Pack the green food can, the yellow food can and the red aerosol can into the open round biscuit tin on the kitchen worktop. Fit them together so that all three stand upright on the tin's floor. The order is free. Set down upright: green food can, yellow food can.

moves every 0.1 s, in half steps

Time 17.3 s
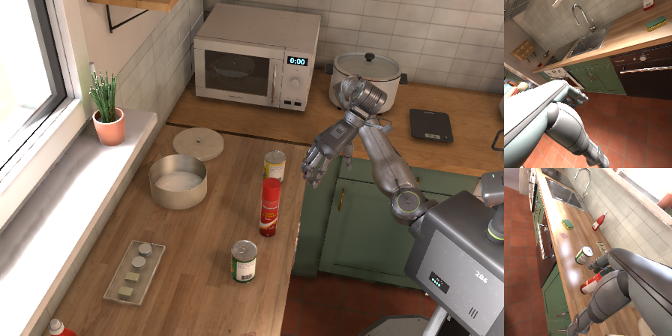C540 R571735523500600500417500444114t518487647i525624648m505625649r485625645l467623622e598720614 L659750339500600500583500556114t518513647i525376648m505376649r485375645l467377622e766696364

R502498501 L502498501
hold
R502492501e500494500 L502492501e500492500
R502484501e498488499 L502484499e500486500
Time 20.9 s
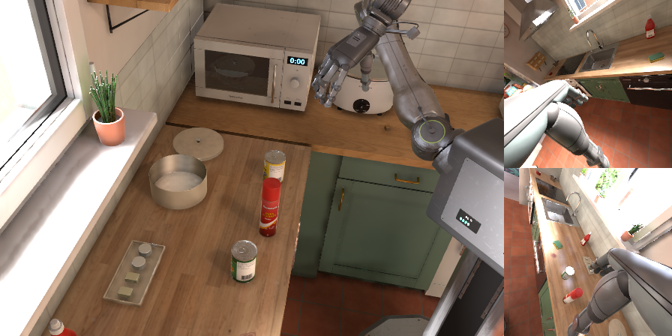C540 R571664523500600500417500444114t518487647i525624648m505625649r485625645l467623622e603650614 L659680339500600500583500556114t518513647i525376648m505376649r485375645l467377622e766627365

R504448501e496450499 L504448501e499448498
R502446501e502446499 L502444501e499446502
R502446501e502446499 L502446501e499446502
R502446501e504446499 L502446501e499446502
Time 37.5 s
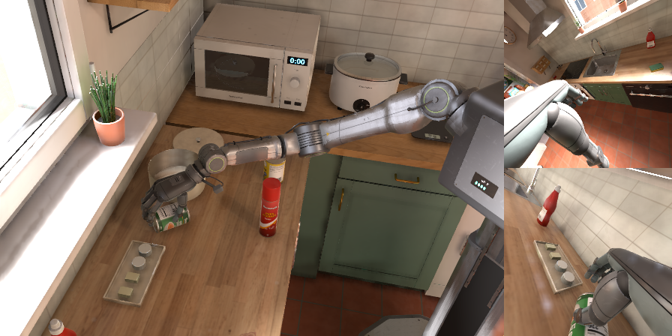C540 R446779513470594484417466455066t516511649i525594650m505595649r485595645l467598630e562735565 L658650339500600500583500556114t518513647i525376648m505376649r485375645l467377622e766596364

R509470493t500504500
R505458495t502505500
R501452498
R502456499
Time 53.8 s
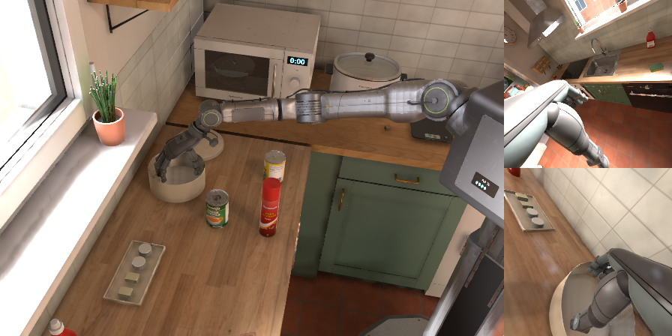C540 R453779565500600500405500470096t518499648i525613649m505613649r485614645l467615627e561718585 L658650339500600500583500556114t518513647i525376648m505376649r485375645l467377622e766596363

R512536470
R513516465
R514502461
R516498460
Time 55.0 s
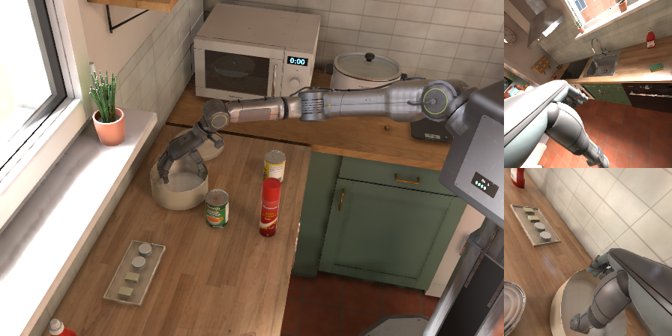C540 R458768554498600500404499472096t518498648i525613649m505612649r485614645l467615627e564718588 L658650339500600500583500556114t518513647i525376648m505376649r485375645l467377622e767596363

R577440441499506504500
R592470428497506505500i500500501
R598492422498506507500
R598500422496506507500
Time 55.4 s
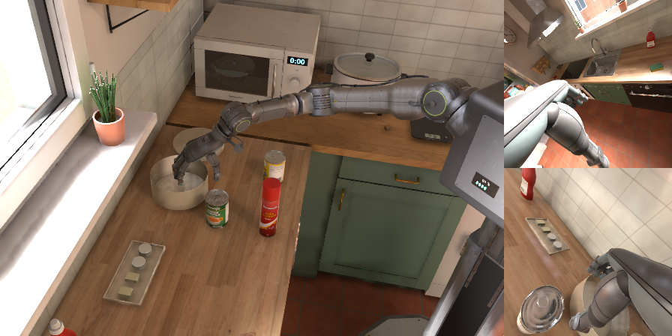C540 R473762542494600500403494476097t518498648i525613650m505612649r485614645l467615627e571718597 L659650339500600500583500556114t518513647i525376648m505376649r485375645l467377622e766596363

R590502429497506505500
R577502441497506503500
R558502456499504502500
R541500470
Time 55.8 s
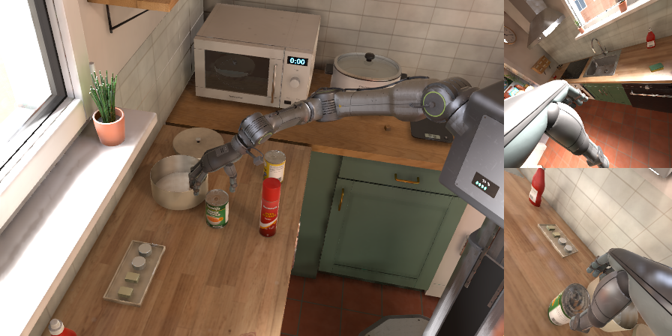C540 R485763532491600499403491480096t518498648i525613650m505612649r485614645l467615627e577723598 L658650339500600500583500556114t518513647i525376648m505376649r485375645l467377622e766596364

R524500483498502501500
hold
hold
hold
R499512502
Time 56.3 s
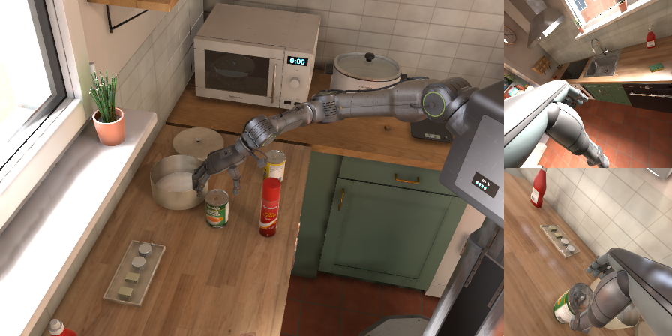C540 R487763531491600498402491480096t518498648i525613650m505612649r485614645l467615627e578725598 L658650339500600500583500556114t518513647i525376648m505376649r485375645l467377622e766596363

R498528507499498498500
R498550507
R500562506
R501558504
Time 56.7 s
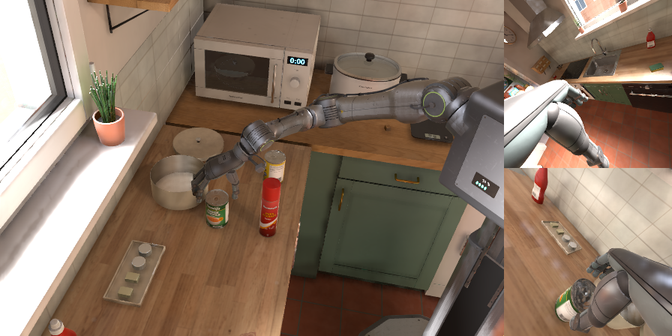C540 R486771531492600498402492479096t518498648i525613650m505612649r485614645l467615627e580729596 L658650339500600500583500556114t518513647i525376648m505376649r485375645l467377622e766596363

R502544501
R504522499
hold
hold
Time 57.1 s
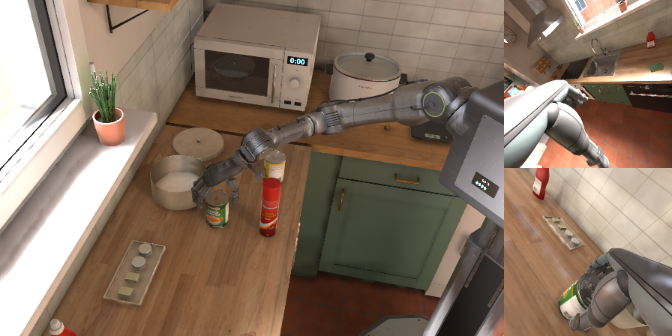C540 R487776531492600498402492479096t518498648i525613650m505612649r485614645l467615627e582733594 L658650339500600500583500556114t518513647i525376648m505376649r485375645l467377622e766596363

R502498501
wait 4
R502498501
hold
hold
Rt500503500i500498500m500497500r500497500l500497501
R502500499t500505500i500497500m500495500r500495500l500496502
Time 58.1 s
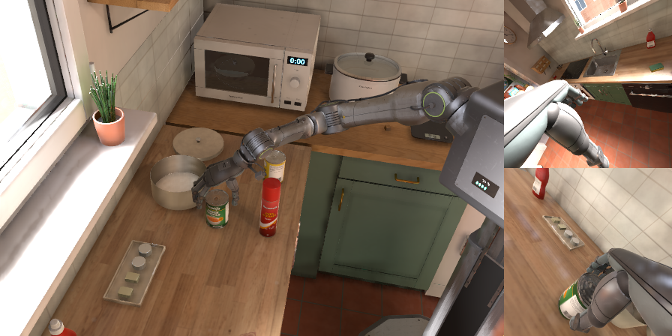C540 R487777532492600498402492480095t518499648i525612650m505612649r485613645l467613627e582733594 L658650339500600500583500556114t518513647i525376648m505376649r485375645l467377622e766596363

Ri500497500m500495500r500495500l500498501
Rt500504500i500497500m500495500r500495500l500497501
Rt500504500i500497500m500495500r500495500
Rt500504500i500497500m500495500r500495500l500497501
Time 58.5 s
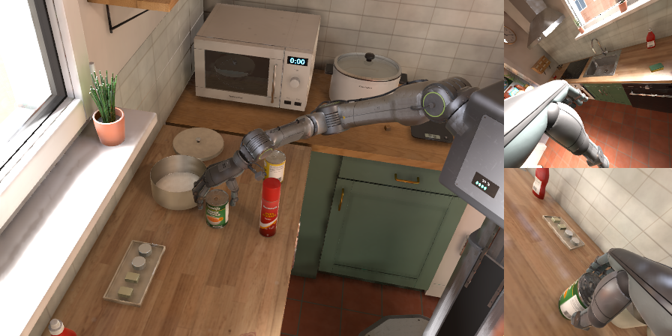C540 R486777532492600498402492480084t518505648i525608650m505605649r485606645l467609629e582733594 L658650339500600500583500556114t518513647i525376648m505376649r485375645l467377622e766596363

Rt500504500i500497500m500495500r500495500l500495501
Rt500504500i500497500m500495500r500495500l500492501
Rt500504500i500497500m500495500r500495500
Rt500499500i500497500m500495500r500495500l500495500
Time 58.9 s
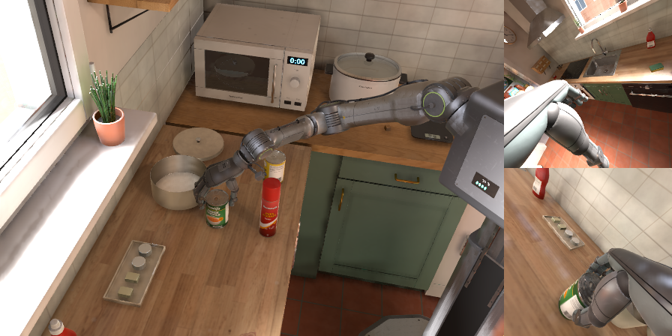C540 R486777532492600498402492480075t518509648i525604650m505599649r485600645l467601630e582734594 L658650339500600500583500556114t518513647i525376648m505376649r485375645l467377622e766596363

Ri500496500m499500500r500495500l500495500
Rr500495500l500495500
R502498501i500496500r500495500l500495500
Ri500496500r500495500l500495500
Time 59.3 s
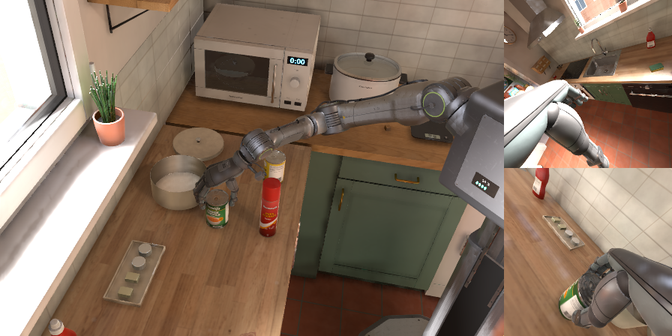C540 R486777532492600498402492479074t518507648i525600650m504599649r485593645l467594630e582734594 L658650339500600500583500556114t518513647i525376648m505376649r485375645l467377622e766596363

Ri500496500r500495500l500495500
Ri500496500r500495500l500495500
Ri500495500r500499500l500495500
Rt500502500i501500500r500503500l500505500
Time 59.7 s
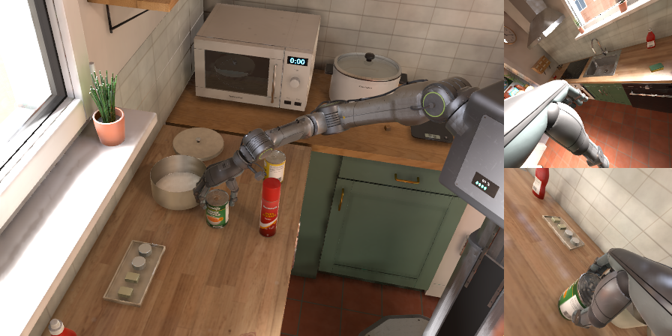C540 R486777532492600498402492480072t518507648i525596650m504599649r485589645l467588630e582733594 L658650339500600500583500556114t518513647i525376648m505376649r485375645l467377622e766596363

Rt501520499i500492499m501495499
Rt502536495i500483497m501490498
Rt503545491i499477496m501488498r500499500
Ri499476496m500487498r500497499
Rt503545489i499472494m500483497r501494499l500498500
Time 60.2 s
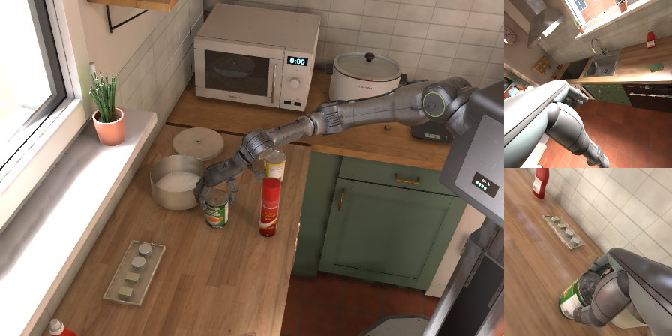C540 R486777532492600498402492480066t519513648i525596649m505598649r485590644l467594630e582734594 L658650339500600500583500556114t518513647i525376648m505376649r485375645l467377622e766596363

R502494501l500497500
R502480501
R502458501
R495422505501502502500
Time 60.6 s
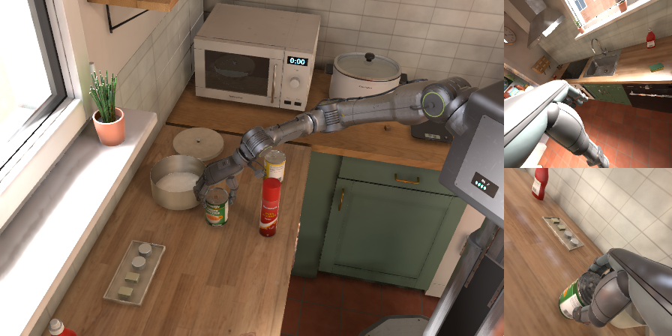C540 R486774532492600498402492480066t519512648i526595649m504597649r485589644l467591630e581732595 L658650339500600500583500556114t518513647i525376648m505376649r485375645l467377622e766596363

R485392513501504502500
R466382528500508500500
R446388544500514500500
R426410561500520500500
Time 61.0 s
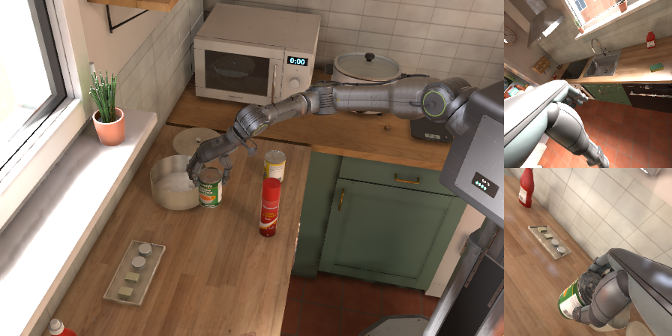C540 R479755537492600498401492486066t520512648i526595649m504597649r485589644l467591630e574718600 L658650339500600500583500556114t518513647i525376648m505376649r485375645l467377622e766596363

R411434573501524502500
R403460582501526502500
R397478585501526502500t501546489r500496499
R397490585502526501500
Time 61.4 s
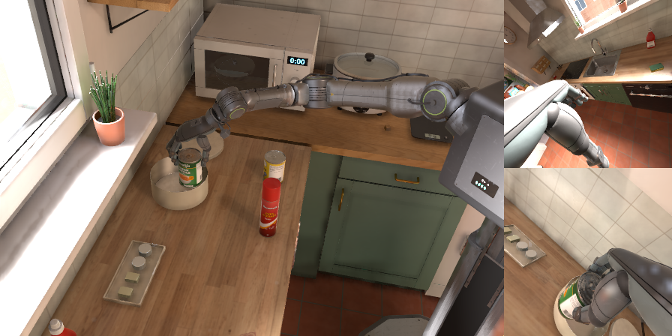C540 R461749552492600499400492501066t519512648i525595649m504597649r485589644l467591630e567710597 L658650339500600500583500556114t518513647i525376648m505376649r485375645l467377622e766596363

R397498585502526501500
R405500577503524503500
R417502567503522503500
R438500551503518503500
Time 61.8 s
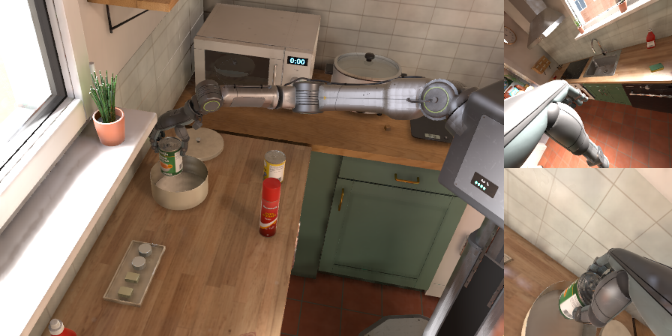C540 R445750565492600501401492515066t519512648i525595649m504597649r485589644l467591630e558709587 L658650339500600500583500556114t518513647i525376648m505376649r485375645l467377622e767596363

R458500537501512504500
R479496521
R494496508502504501500
R502494499502502501500
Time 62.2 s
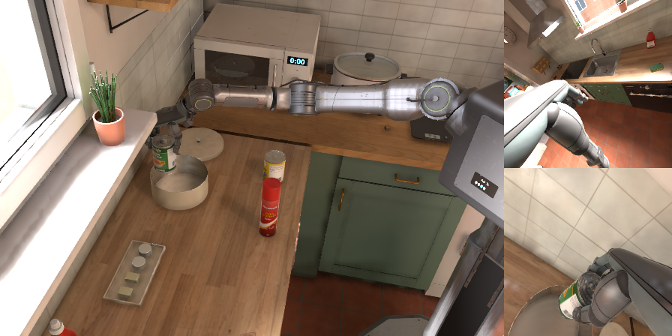C540 R440751569492600501402492519066t519512648i525595649m504597649r485589644l467591630e554708582 L658650339500600500583500556114t518513647i525376648m505376649r485375645l467377622e767596363

R504494499
hold
R504494499t500546489r501496500
hold
